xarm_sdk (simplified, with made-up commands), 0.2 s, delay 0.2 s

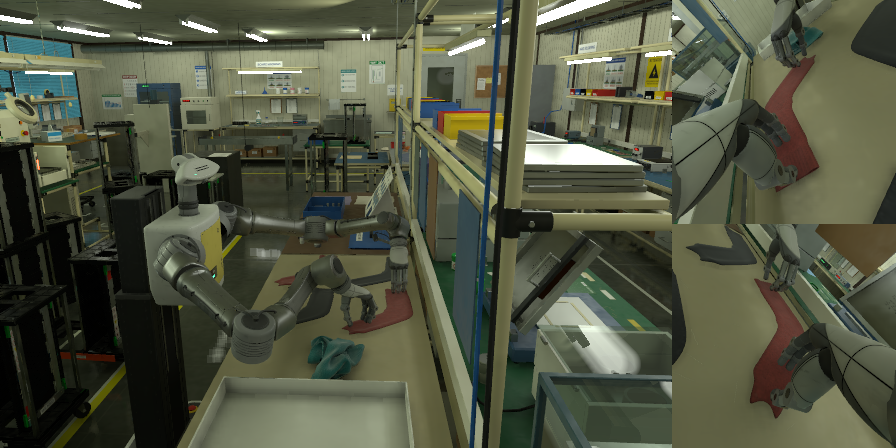R 611 -116 831, 3 2 -100, 81 58 4, 39, tips 14 24 134, 25 79 135, 6 80 135, -11 80 131. L 748 158 831, -1 -4 -100, -4 100 -4, 40, tips 14 -23 133, 24 -79 135, 7 -80 135, -11 -79 131. Base. Camera 629 -1588 1560, -5 96 -27, 100 5 -1
right.set_servo_cartesian([610.8, -116.0, 831.1, 178.0, 0.0, 125.7])
right.set_gripper_position(322)
right.move_thumb(14.2, 23.8, 133.9)
right.move_index(24.6, 78.8, 135.2)
right.move_middle(6.3, 79.7, 135.2)
right.move_ring(-11.1, 79.7, 131.4)
left.set_servo_cartesian([748.0, 157.8, 831.2, -177.5, -0.6, -177.6])
left.set_gripper_position(326)
left.move_thumb(14.1, -23.1, 133.3)
left.move_index(24.5, -78.5, 135.4)
left.move_middle(6.5, -79.7, 135.2)
left.move_ring(-11.1, -79.4, 131.3)
base.move(0.0, 0.0, 0.0)

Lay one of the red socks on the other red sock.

right.set_servo_cartesian([610.2, -116.8, 808.6, 177.9, 0.1, 125.6])
right.set_gripper_position(299)
right.move_thumb(14.1, 23.9, 134.4)
right.move_index(24.4, 77.9, 135.9)
right.move_middle(6.3, 78.0, 135.2)
right.move_ring(-11.2, 78.6, 131.4)
left.set_servo_cartesian([752.3, 157.4, 807.7, -177.7, 0.0, -177.5])
left.set_gripper_position(307)
left.move_thumb(14.2, -23.8, 134.6)
left.move_index(25.5, -77.5, 135.4)
left.move_middle(6.5, -77.7, 135.2)
left.move_ring(-11.1, -78.5, 131.3)
base.move(0.0, 0.2, 0.0)
